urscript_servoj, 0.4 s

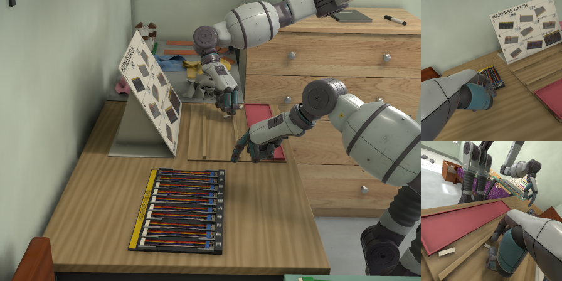R joints 44 59 -50 81 105 -84 -108, 526 -420 21, -3 5 -100, -43 90 5, 5, tips 24 40 133, 27 77 135, 8 54 93. L joints 5 23 -29 132 5 -76 42, 440 40 75, -2 -25 -97, -100 3 2, 0, tips 44 -96 117, 40 -136 150, 7 -50 81. Torso joints 543. Base. Camera 594 1237 697, -1 -91 -42, -100 0 3
servoj([0.7733, 1.0242, -0.8656, 1.4117, 1.8274, -1.4626, -1.8836]) # right
rq_move(244) # right
set_thumb([0.024, 0.040, 0.133]) # right
set_index([0.027, 0.077, 0.135]) # right
set_middle([0.008, 0.054, 0.093]) # right
servoj([0.0944, 0.3928, -0.5045, 2.2983, 0.0845, -1.3317, 0.7346]) # left
rq_move(255) # left
set_thumb([0.044, -0.096, 0.117]) # left
set_index([0.040, -0.136, 0.150]) # left
set_middle([0.007, -0.050, 0.081]) # left
set_torso([0.543])
set_base([0.000, 0.000, 0.0000])

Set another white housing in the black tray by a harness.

servoj([0.7716, 1.0146, -0.8905, 1.3859, 1.8297, -1.4425, -1.9084]) # right
rq_move(246) # right
set_index([0.027, 0.076, 0.135]) # right
servoj([0.0920, 0.3929, -0.5054, 2.2966, 0.0834, -1.3300, 0.7350]) # left
set_middle([0.007, -0.050, 0.080]) # left
set_torso([0.544])
set_base([0.000, 0.000, 0.0001])
